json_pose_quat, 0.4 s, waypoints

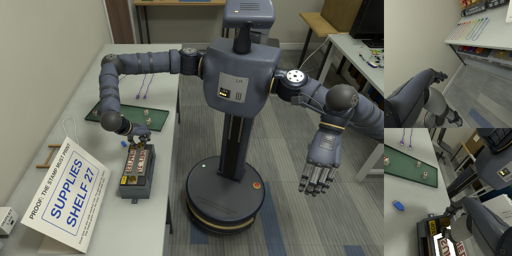R 424 -287 923, 2 0 -100, -96 27 -2, 26, tips 14 27 124, 24 67 125, 6 68 125, -10 40 66, -21 39 60. L 460 338 1114, 0 0 -100, -100 0 0, 96, tips 15 12 123, 21 -106 124, 4 -106 125, -12 -107 122, -28 -104 102. Base. Camera 998 241 1690, -66 -32 -67, -44 90 0
{"right": {"position": [0.424, -0.287, 0.923], "rotation": [0.009, -0.604, 0.797, -0.005], "gripper": 0.026, "thumb": [0.014, 0.027, 0.124], "index": [0.024, 0.067, 0.125], "middle": [0.006, 0.068, 0.125], "ring": [-0.010, 0.040, 0.066], "little": [-0.021, 0.039, 0.060]}, "left": {"position": [0.460, 0.338, 1.114], "rotation": [0.000, 0.707, -0.707, 0.000], "gripper": 0.096, "thumb": [0.015, 0.012, 0.123], "index": [0.021, -0.106, 0.124], "middle": [0.004, -0.106, 0.125], "ring": [-0.012, -0.107, 0.122], "little": [-0.028, -0.104, 0.102]}, "base": [0.000, 0.000, 0.000]}

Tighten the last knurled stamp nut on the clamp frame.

{"right": {"position": [0.425, -0.287, 0.923], "rotation": [0.008, -0.586, 0.810, -0.006], "gripper": 0.017, "thumb": [0.015, 0.031, 0.124], "index": [0.024, 0.063, 0.125], "middle": [0.006, 0.064, 0.125], "ring": [-0.010, 0.040, 0.065]}, "left": {"position": [0.461, 0.339, 1.114]}}
